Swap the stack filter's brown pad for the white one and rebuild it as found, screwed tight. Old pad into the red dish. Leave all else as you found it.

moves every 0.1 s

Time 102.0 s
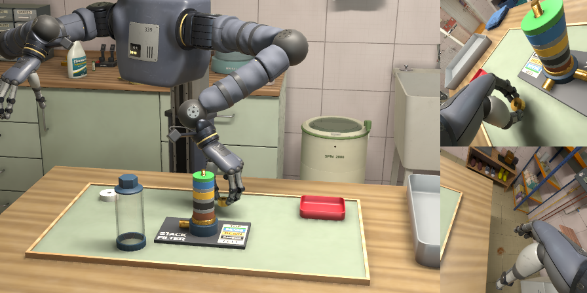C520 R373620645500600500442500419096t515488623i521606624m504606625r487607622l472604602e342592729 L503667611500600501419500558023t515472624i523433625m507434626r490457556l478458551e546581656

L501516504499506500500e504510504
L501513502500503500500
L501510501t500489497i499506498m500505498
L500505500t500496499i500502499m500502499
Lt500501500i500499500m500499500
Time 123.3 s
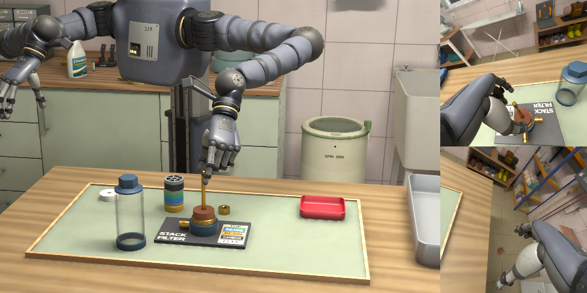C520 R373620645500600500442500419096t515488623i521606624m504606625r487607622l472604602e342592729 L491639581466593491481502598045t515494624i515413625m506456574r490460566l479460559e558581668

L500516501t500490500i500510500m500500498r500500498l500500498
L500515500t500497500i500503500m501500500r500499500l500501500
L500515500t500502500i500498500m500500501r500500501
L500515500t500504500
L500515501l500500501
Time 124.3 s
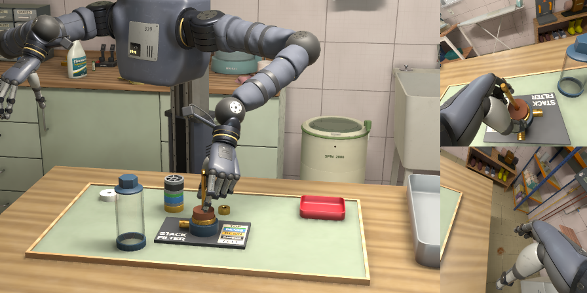C520 R373620645500600500442500419096t515488623i521606624m504606625r487607622l472604602e342592729 L491656581466593491481502598041t515491624i515415625m506456574r490460566l478461560e555584665

L500515500t500497500i500503500
L500513500t500495500i500505500r500500499l500500499
L500511501t500497500i500503500r500500499l501500500
L500506501500499501500t500490500i500510500r501500500
Lt500490500i500512500r500500501
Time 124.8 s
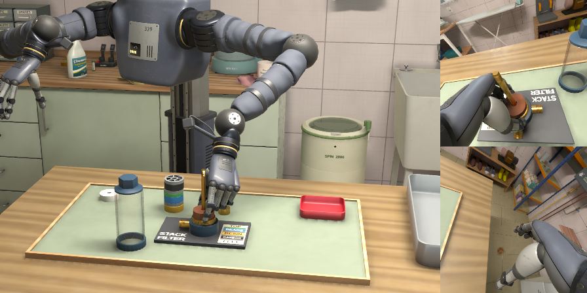C520 R373620645500600500442500419096t515488623i521606624m504606625r487607622l472604602e342592729 L491663581465593491481502598033t515486624i515420625m506456574r490460566l479461559e553585664

L500500500500499500500t500490500i500512500
Lt500500499i500502500
L500500500t501494499i501507499m500500498r500500498l500499499
Lt501488498i501513497m500500497r500500497l500500497
Lt501486498i501514497m500500497
L500499500500501500500t501484498i501516497m500500497r500500497l501500497
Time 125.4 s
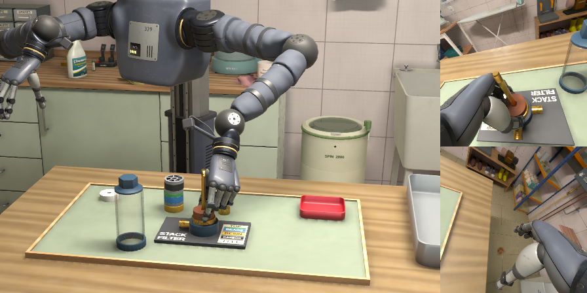C520 R373620645500600500442500419096t515488623i521606624m504606625r487607622l472604602e342592729 L491663581465593491480502598028t515483624i515425625m506456571r490460564l479461557e553585664

Li502515497m500500497r500500497
Lm500500497r500500497l501499498
Lm500500497r500500497l500500498
hold
Lm500500497r500499497l500500498
L500497501
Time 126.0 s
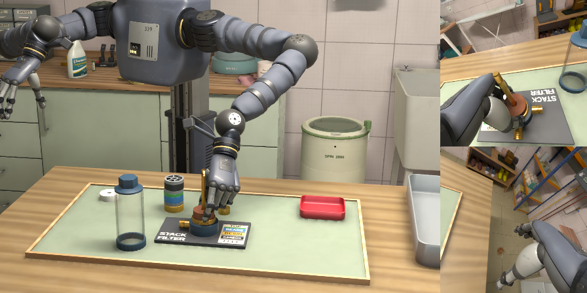C520 R373620645500600500442500419096t515488623i521606624m504606625r487607622l472604602e342592729 L491663581465593491481502598027t515483625i515425625m506456566r490460559l479461554e553585664

L500495501m500500497r500499498l500499498
L500493500
L500491500t501485497m500499498r499499498l500499499
L500486501
L500482501
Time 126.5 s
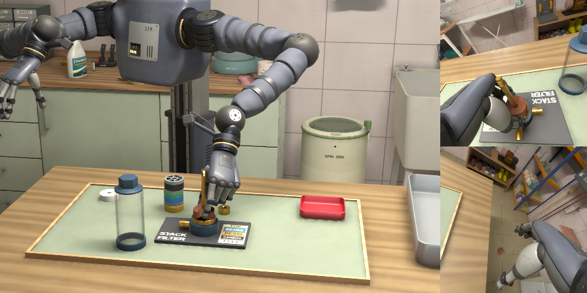C520 R373620645500600500442500419096t515488623i521606624m504606625r487607622l472604602e342592729 L491659581465593491481502598026t515481624i515426625m506455563r490458556l478459552e554584664

L500482501500500499500t501485497i501515497r500498499l500499499
L499482501500500497500t500495499i500506499m500500501r500499500l500499500
L499480500501500494500t500497500i500503500
L498481500502500492500t499506503i499493503m500501512r500502510l501503509
L498488500502500494500t499504502i499496502m500501511l501503508
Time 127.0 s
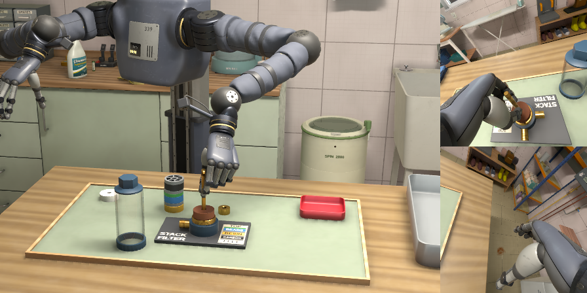C520 R373620645500600500442500419096t515488623i521606624m504606625r487607622l472604602e342592729 L491649581472596492481502598006t516468623i516439624m506456566r490458558l478459553e555583665

Lt499504502i499494502
hold
Lt500502500
Lt500510500i500490500
L500499501500499500500t500518500i500482500
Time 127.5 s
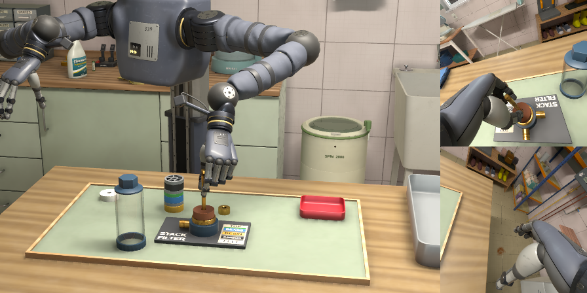C520 R373620645500600500442500419096t515488623i521606624m504606625r487607622l472604602e342592729 L491648581474596493481502598016t515475624i515432626m506456574r490459566l479461559e554583665

Lt500517500i500483500
hold
hold
L500500500500501500500
L500502500500501501500
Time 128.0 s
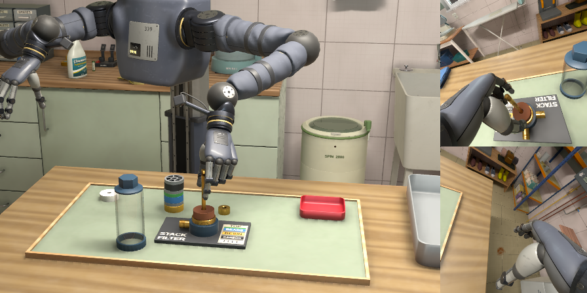C520 R373620645500600500442500419096t515488623i521606624m504606625r487607622l472604602e342592729 L491648581474596493481502598041t515492624i515415626m506456574r490459566l479461559e555583665

L500506500
L501509500499500502500
L501510500499500503500
L502510500499500503500
L501509501500500503500
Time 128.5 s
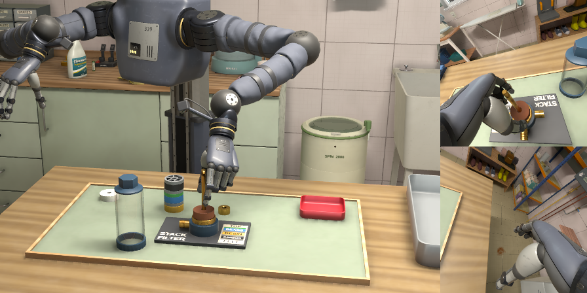C520 R373620645500600500442500419096t515488623i521606624m504606625r487607622l472604602e342592729 L491652581470595492481502598042t515492624i515415626m506456574r490459566l479461559e555583665

L501510501500500503500
L501510500499500503500
L501510500499500503500
L501511500
L500511500500500501500
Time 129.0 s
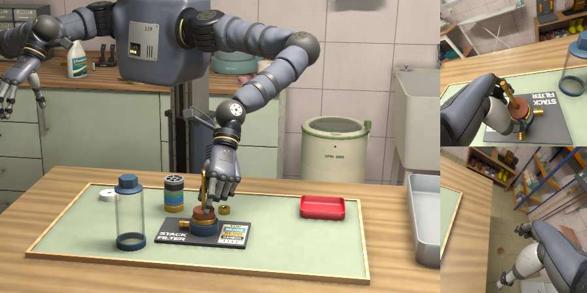C520 R373620645500600500442500419096t515488623i521606624m504606625r487607622l472604602e342592729 L492658581466594492481502598042t515492624i515415626m506456574r490459566l479461559e555584665

L500511500t500498500i499501500
L500511501t500497500i500502500
L500509501t500499500i500500499
L500505500t500492500i500508500
L500502500500499500500t500489500i500512500
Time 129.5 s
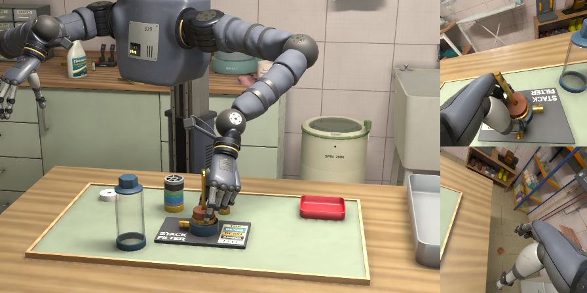C520 R373620645500600500442500419096t515488623i521606624m504606625r487607622l472604602e342592729 L492663581465593492481502598037t515489624i515417625m506456574r490459566l479461559e554585664

Lt500489500i500513500
Lt500502500
L500500500t501498499i501504499
Lt501494499i501508499m500500497r500500498l500499498
Lt501491499r500500497l501500497
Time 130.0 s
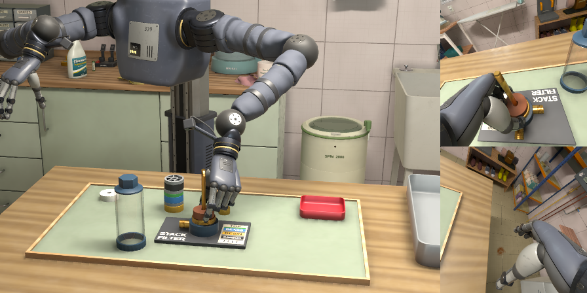C520 R373620645500600500442500419096t515488623i521606624m504606625r487607622l472604602e342592729 L492663581465593491480502598029t515485624i515425625m506456573r490459565l479461559e553585664

Lt500488499i501510499m500500497l501500497
Lt500487498i501512498m500500497r500500497l501499498
Lt500486498i501514497m500500497r500500497l501499498
L500500500499501500500t501485498i502516497m500500497l500500498
Lm500500497r500500497l500500498
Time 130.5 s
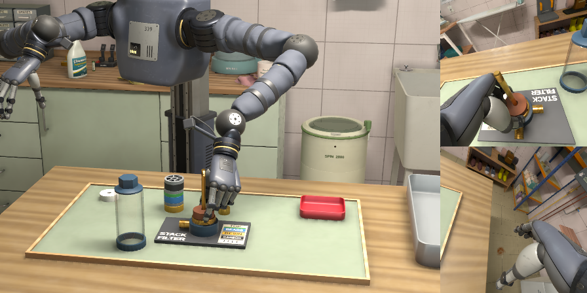C520 R373620645500600500442500419096t515488623i521606624m504606625r487607622l472604602e342592729 L492663581465593491481502598027t515483624i515425625m506456568r490459561l479460555e554585664

L500500500500500500500i502516497m500500497l500500498
hold
Lm500500497r500499498l500499498
hold
hold
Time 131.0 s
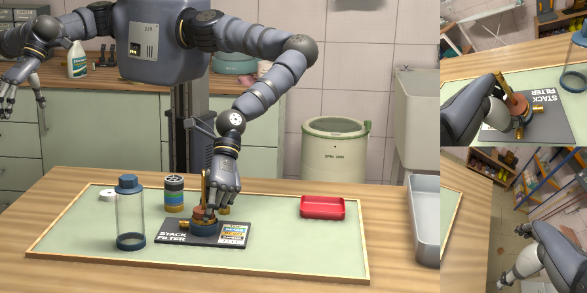C520 R373620645500600500442500419096t515488623i521606624m504606625r487607622l472604602e342592729 L492663581465593491481502598027t516483624i515425625m506456564r490459557l478459552e553585664

Lt500485497m500499499r500499499l500499499
L500501500
hold
Lr499499499
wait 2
L500500500
L500499500
L500497500
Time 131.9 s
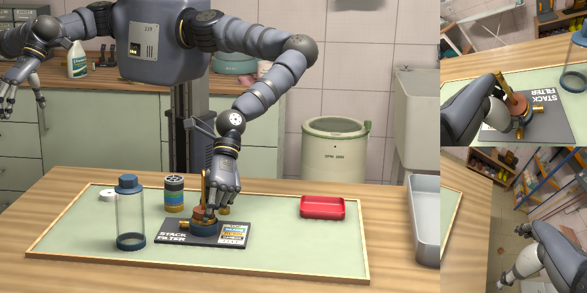C520 R373620645500600500442500419096t515488623i521606624m504606625r487607622l472604602e342592729 L492663581465593491481502598027t515482624i515425625m506455563r489457556l478458551e553585664

L500496500
L500494500
L500493500
hold
hold
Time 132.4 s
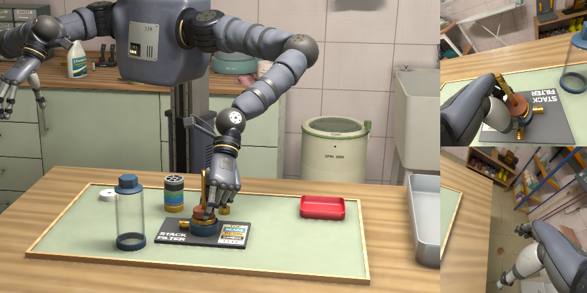C520 R373620645500600500442500419096t515488623i521606624m504606625r487607622l472604602e342592729 L492662581465593491481502598028t514483624i515425625m506455563r489457556l478458551e554585664

L500496501
hold
hold
L500499501500498500500
L500499501500495500500
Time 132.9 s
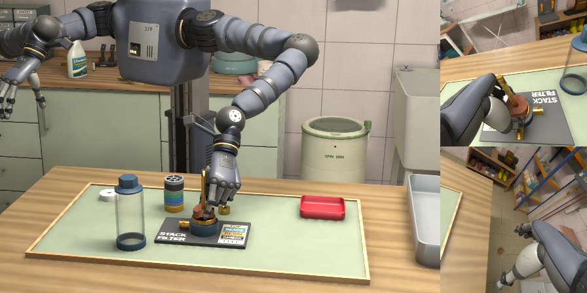C520 R373620645500600500442500419096t515488623i521606624m504606625r487607622l472604602e342592729 L492661581465593490479502598029t514484624i515425626m506455563r489457556l478458551e554585664

L500500502500491500500
L500501502500487500500t503484498
L499501502500484500500
L499500502500482500500
L499500502500481500500
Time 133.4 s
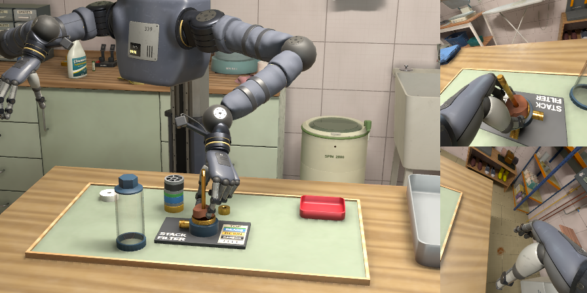C520 R373620645500600500442500419096t515488623i521606624m504606625r487607622l472604602e342592729 L492661581469593481453502588028t515483624i515425626m506455563r489457556l478458551e552586662

L499500501500480499500
L498500501500480499500
L498500501500481500500
L498500501500481500500
L499499501500481500500e485503488
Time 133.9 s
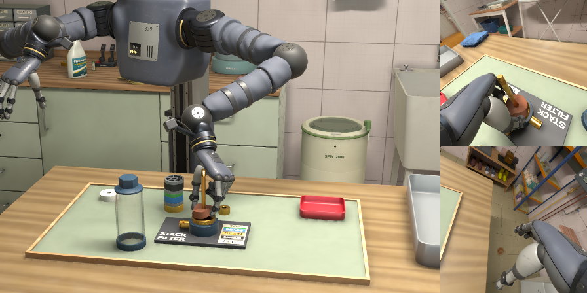C520 R373620645500600500442500419096t515488623i521606624m504606625r487607622l472604602e342592729 L491661581478593471425502566028t515483624i515425626m506455563r489457556l478458551e546590657

L499499501500482500500
L498499501500485500500
L499500501501489500500
L499501500501494500500
L499500500500497500500
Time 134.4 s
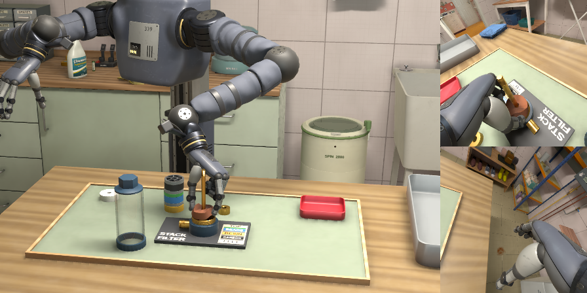C520 R373620645500600500442500418096t515488623i521606624m504606625r487607622l472604602e342592729 L491660581484593468413502549028t516483625i515425626m506455563r489457556l478458551e540591653

hold
hold
hold
L500502500500502500500
L500503500500504500500
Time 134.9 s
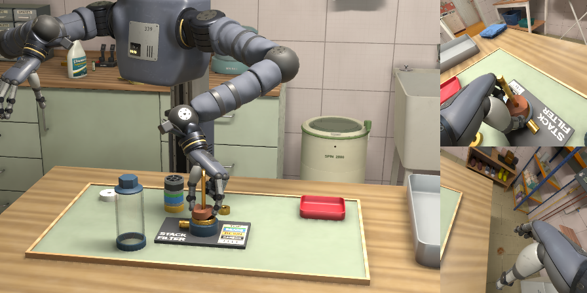C520 R373620645500600500442500418096t515488623i521606624m504606625r487607622l472604602e342592729 L491661582483593468413502550028t516483625i515425626m506455563r489457556l478458551e540591653

L500504500500507500500
L500505500500510499500
L501504500500512500500
L501501499500514500500
L500500499500516500500
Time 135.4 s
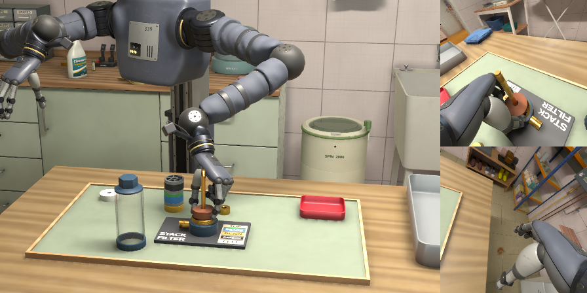C520 R373620645500600500442500419096t515488623i521606624m504606625r487607622l472604602e342592729 L492663581478594472426502567026t517482625i515427625m506455563r489457556l478458551e544590656

L500500499500517500500t499485497
L500500499500518501500
L500500499500518501500t497486497
L500500499500518500500
L501501499500518500500
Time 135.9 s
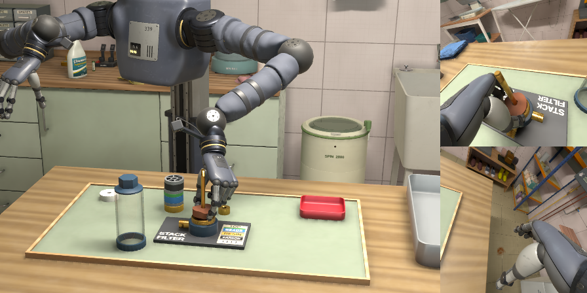C520 R373620645500600500442500419096t515488623i521606624m504606625r487607622l472604602e342592729 L491663581470593481451502587025t516481624i515427625m506455563r489457556l478458551e550588660

L501501499500519500500
L501501499500519500500
L501501499501518501500
L501501499501517501500
L500501499500516500500
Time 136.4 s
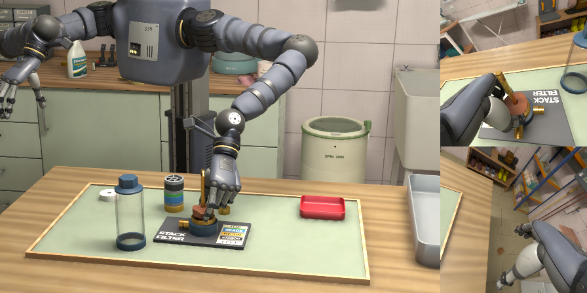C520 R373620645500600500442500419096t515488623i521606624m504606625r487607622l472604602e342592729 L492663581465593492482502598024t517480624i515427625m506455563r489457556l478458551e553585664

L500501499500514500500
L500501500500510500500
L500501500500506500500t496488498
hold
hold
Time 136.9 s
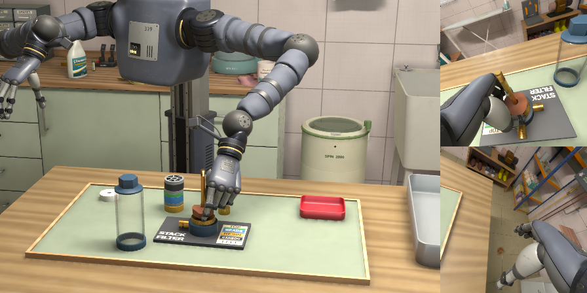C520 R373620645500600500442500419096t515488623i521606624m504606625r487607622l472604602e342592729 L492663581464593496494502600024t517480624i515427625m506455563r489457556l478458551e554585664

hold
L500499500
L500497500
L500495500
L500493500
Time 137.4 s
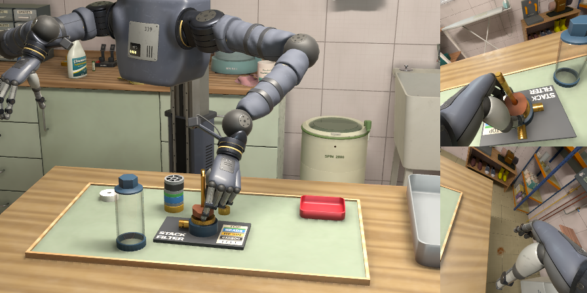C520 R373620645500600500442500419096t515488623i521606624m504606625r487607622l472604602e342592729 L491662581465593496494502600024t514480624i515428625m506455563r489457556l478458551e554585664

L500492501
L500491501
L500492501
Lt503486497
hold
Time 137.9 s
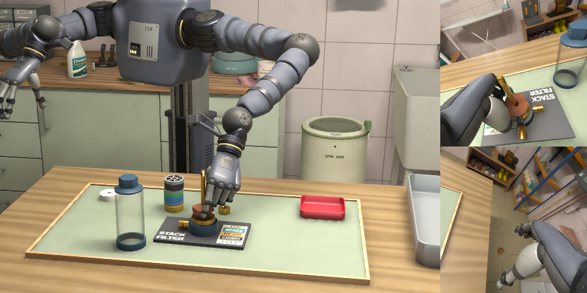C520 R373620645500600500442500419096t515488623i521606624m504606625r487607622l472604602e342592729 L491661581464593496494502600026t511482624i515428625m506455563r489457556l478458551e554585665

L500493501
hold
Lt504485498
L501497501
L501498501500498500500
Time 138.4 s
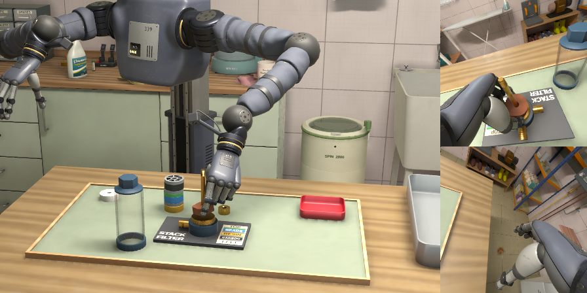C520 R373620645500600500442500419096t515488623i521606624m504606625r487607622l472604602e342592729 L491659581464593496494502600028t512484624i516426626m506455563r489457556l478458551e555584665

L501500501500496500500t504483497i501514497
L500501502500493500500
L500502502500490500500
L500502501499488500500
L500502501499488500500
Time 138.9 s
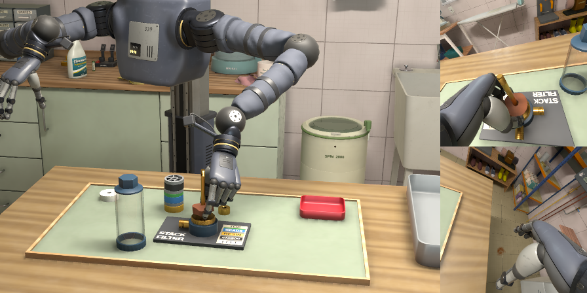C520 R373620645500600500442500418096t515488623i521606624m504606625r487607622l472604602e342592729 L491661581465593490478502598024t513481624i515429625m506455563r489457556l478458551e554585664

L500502501500491500500
L500501502500494500500t504486498
hold
L500501501501498500500
hold
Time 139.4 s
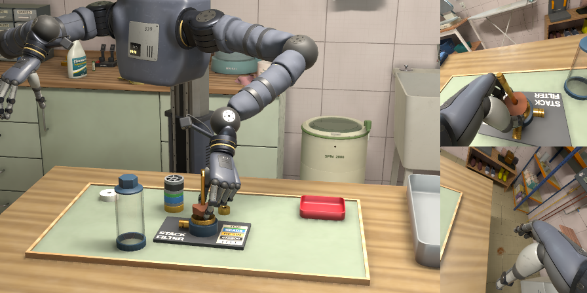C520 R373620645500600500442500418096t515488623i521606624m504606625r487607622l472604602e342592729 L492662581466593487470502595023t515480624i515429625m506455563r489457556l478458551e553586664

L499500500500500500500
hold
hold
L500498501
L500496501
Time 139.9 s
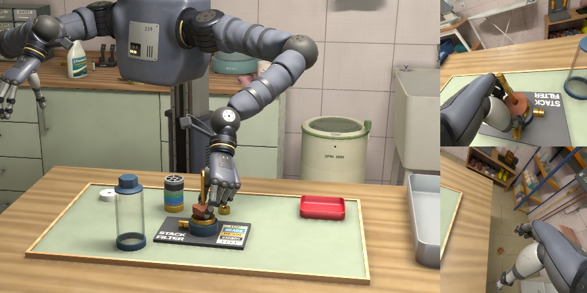C520 R373620645500600500442500419096t515488623i521606624m504606625r487607622l472604602e342592729 L492662581466593487470502595023t515480624i515428625m506455563r489457556l478458551e553586664

L499494500
L499492500500501500500
L499490500
L499488501499502500500
L500487501499503500500
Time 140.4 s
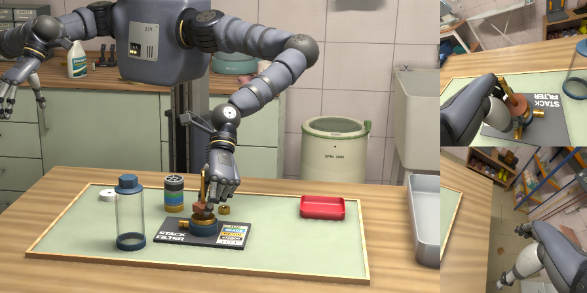C520 R373620645500600500442500419096t515488623i521606624m504606625r487607622l472604602e342592729 L491659581466593488473502596027t515483625i515426626m506455563r489457556l478458551e554585664

L500488500500504500500
L500490500500504500500
L500493501500504500500
L500492500500504500500
L500492501500504500500t500485497i502516497
